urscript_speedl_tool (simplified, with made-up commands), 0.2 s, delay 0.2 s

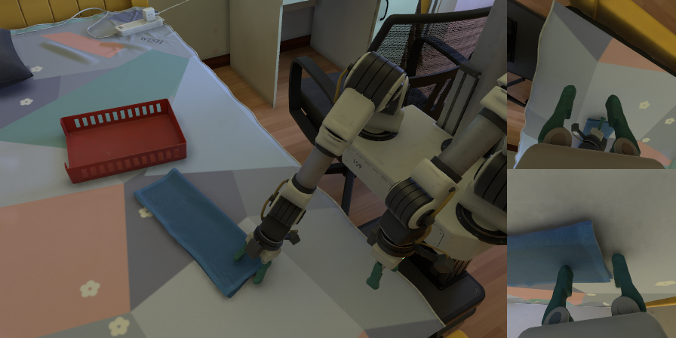R 13 853 578, -41 89 -18, 65 15 -75, 57. L 267 688 459, 0 100 0, -75 0 -66, 45. Camera 874, 2 68 73, 100 -3 0

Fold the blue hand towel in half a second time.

right: speedl(in_tool([-0.001, 0.000, -0.003, 0.00, 0.00, 0.00]), a=5)
right: rq_move(194)
left: speedl(in_tool([0.000, 0.000, 0.000, 0.00, 0.00, 0.00]), a=5)
left: rq_move(97)
